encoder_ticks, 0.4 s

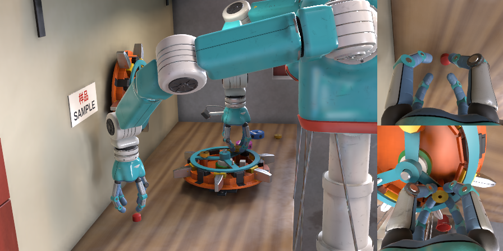R joints 79 41 -103 120 69 -63 -139, 312 -137 100, -1 1 -100, -52 -86 0, 22, tips 0 -16 122, 16 0 123, 0 20 122, -19 0 123. L joints 80 25 -111 58 -73 52 -75, 536 172 45, 0 -1 -100, -48 -88 1, 41, tips 0 27 123, 26 0 123, 0 -27 123, -27 0 123. Torso joints 574. Base. Camera 98 1233 592, 24 -93 -29, -97 -24 -5
2942,2512,873,3415,2830,1332,471,22,0,-16,122,16,0,123,0,20,122,-19,0,123,2953,2337,782,2703,1220,2642,1194,41,0,27,123,26,0,123,0,-27,123,-27,0,123,574,0,0,2048

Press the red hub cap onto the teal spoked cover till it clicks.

2872,2521,949,3419,2805,1262,1069,8,0,-7,118,-1,0,114,0,5,115,-1,0,114,2953,2338,782,2704,1219,2642,1193,41,0,27,123,27,0,123,0,-27,123,-27,0,123,574,0,0,2048
